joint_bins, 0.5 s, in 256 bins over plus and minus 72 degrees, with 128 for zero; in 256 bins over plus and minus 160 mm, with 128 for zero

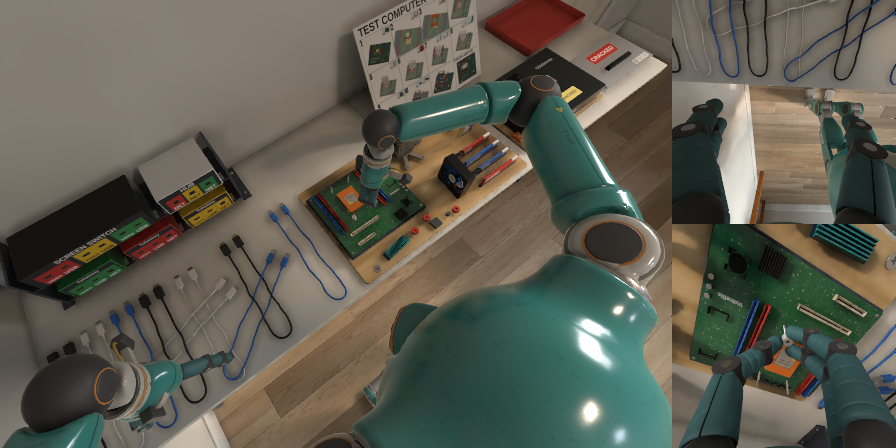R joints 92 58 -66 109 88 -89 -49, 462 -133 78, -2 4 -100, -50 86 4, 2, tips 0 -9 145, 12 10 147, -12 9 147. L joints 53 136 -31 131 -53 71 -65, 303 384 218, 0 0 -100, 0 -100 0, 126, tips 0 75 145, 12 -74 147, -12 -74 147. Torso joints 428. Base. Camera 153 154 795, 38 -21 -90, -58 -81 -5

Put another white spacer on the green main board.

126 128 128 127 128 129 126 0 128 128 128 128 128 128 128 128 128 128 128 128 128 128 128 128 255 128 128 128 128 128 128 128 128 128 128 128 128 128
